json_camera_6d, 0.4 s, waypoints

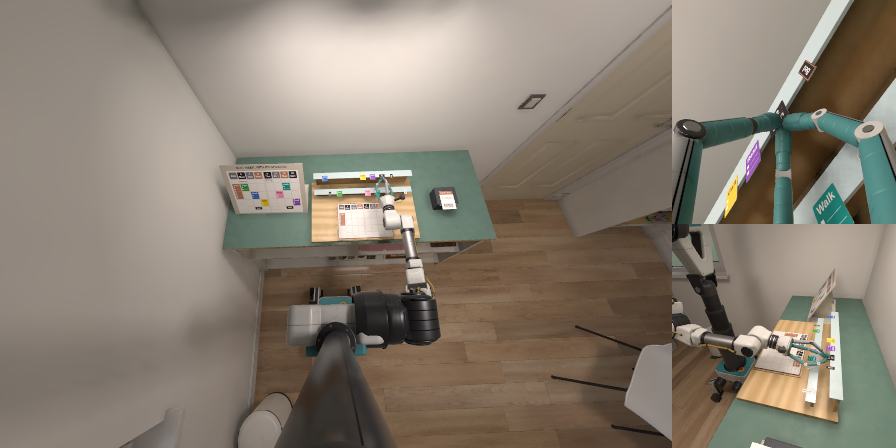R 261 -250 1263, -3 -83 56, 0 56 83, 1, tips 0 -9 200, 6 2 198, -5 2 198. Base. Camera 1194, 0 -38 -93
{"arm": {"position": [0.261, -0.250, 1.263], "rotation": [0.999, -0.030, 0.015, 0.004, 0.562, 0.827], "gripper": 0.001, "thumb": [0.000, -0.009, 0.200], "index": [0.006, 0.002, 0.198], "middle": [-0.005, 0.002, 0.198]}, "base": [0.000, 0.000, 0.000]}

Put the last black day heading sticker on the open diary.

{"arm": {"position": [0.262, -0.253, 1.257], "rotation": [0.999, -0.030, 0.015, 0.005, 0.564, 0.825], "gripper": 0.000, "thumb": [0.000, -0.005, 0.198], "index": [0.002, 0.001, 0.198], "middle": [-0.003, 0.001, 0.197]}, "base": [0.000, 0.000, 0.000]}
